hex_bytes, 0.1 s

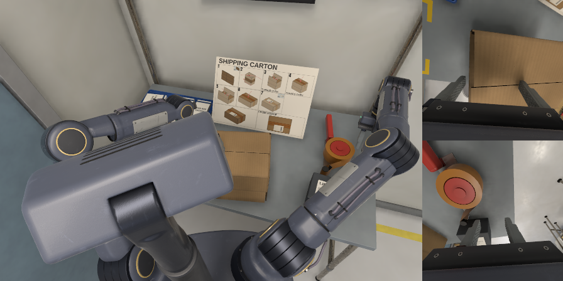R 473 834 559, -17 92 -36, 90 0 -43, 50. L -96 780 548, 26 97 -3, 96 -26 -13, 109. Base. Camera 1832, -8 79 60, 99 10 0

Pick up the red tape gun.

8008008008008008008CA7EB8178077F97E48360258207B183C
